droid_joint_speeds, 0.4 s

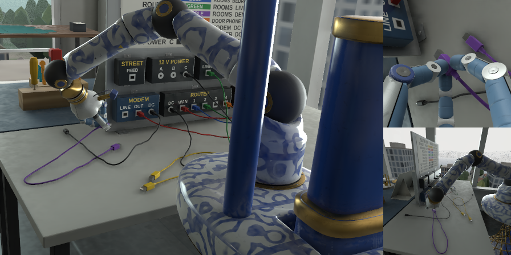R joints -18 63 37 75 100 -82 131, 604 218 885, 42 -57 -71, -44 56 -71, 7, tips 0 -7 144, 13 5 146, -13 5 146. Torso joints 540. Base. Camera -637 549 1315, 84 -43 -32, -43 -90 7

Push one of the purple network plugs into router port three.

[0.17, -0.29, 0.04, 0.52, -0.02, 0.11, 0.14, 0.96, 0.000, 0.018, -0.011, -0.028, -0.017, -0.026, 0.027, -0.015, -0.025, 0.000, 0.000, 0.000, 0.000]
